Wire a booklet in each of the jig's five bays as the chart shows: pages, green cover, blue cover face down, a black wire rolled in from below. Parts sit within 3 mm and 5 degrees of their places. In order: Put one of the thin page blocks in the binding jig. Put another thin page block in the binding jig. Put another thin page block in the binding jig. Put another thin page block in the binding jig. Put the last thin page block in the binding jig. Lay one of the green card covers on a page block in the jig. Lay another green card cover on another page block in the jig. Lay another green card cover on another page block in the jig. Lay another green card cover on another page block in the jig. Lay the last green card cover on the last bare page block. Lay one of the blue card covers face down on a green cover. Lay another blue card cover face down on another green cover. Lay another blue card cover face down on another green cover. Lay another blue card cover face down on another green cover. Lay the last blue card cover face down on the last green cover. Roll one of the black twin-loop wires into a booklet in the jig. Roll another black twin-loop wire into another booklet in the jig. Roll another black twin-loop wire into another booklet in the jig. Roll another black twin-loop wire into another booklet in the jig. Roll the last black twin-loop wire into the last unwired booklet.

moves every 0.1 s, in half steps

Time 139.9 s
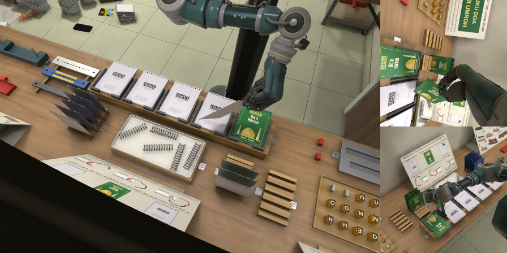C560 R539642351433574498536530412000t515541624i523552625m507552625r490543556l478542551e490606409

R501518563516450541500
R497520561518452542500
R497524561519452540500
R496526560517452539500
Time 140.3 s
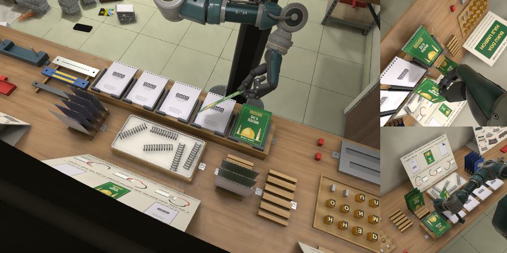C560 R537646363418552478552554434000t515541624i523552625m507552625r490543556l478542551e487604409

R494528559516450541500
R492530558518450542500e490482493
R492532558518452542500
R491536556517452539500
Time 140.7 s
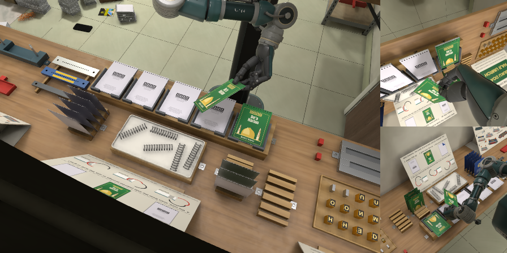C560 R535652375418530451551577463000t515541624i523552625m507552625r490543556l478542551e485601409

R490536553517450539500
R487540551517450539500
R486544549516452541500e493514514
R486548544516452541500e485532531
